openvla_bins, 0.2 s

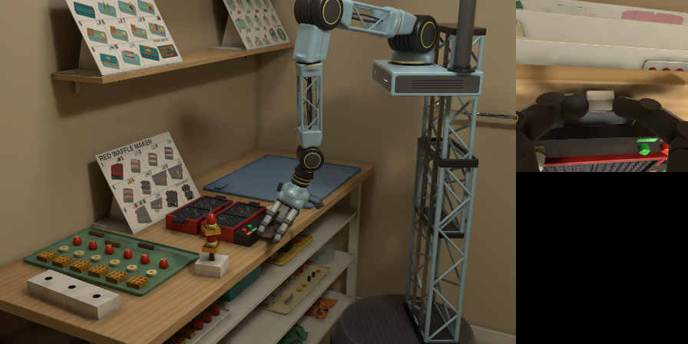R 81 196 2066, -32 89 31, -42 16 -89, 24, tips 0 -26 159, 30 126 155, 0 21 161, -30 126 155. Camera 825, 0 -96 -29

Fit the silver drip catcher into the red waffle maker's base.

124 129 129 129 130 132 15 128 128 128 128 128 128 128 128 128 128 128 128
